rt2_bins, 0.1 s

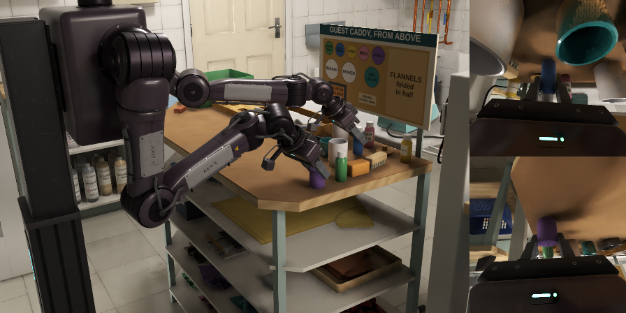R 534 -158 46, 64 6 -77, -10 100 0, 39. L 786 -30 52, 62 -16 -77, 25 97 0, 30. Base. Camera -207 -1112 528, 44 83 -34, 88 -48 -4

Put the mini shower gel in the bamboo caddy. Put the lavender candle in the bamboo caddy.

0 129 128 132 128 128 128 170 127 128 133 128 128 128 192 128 128 128
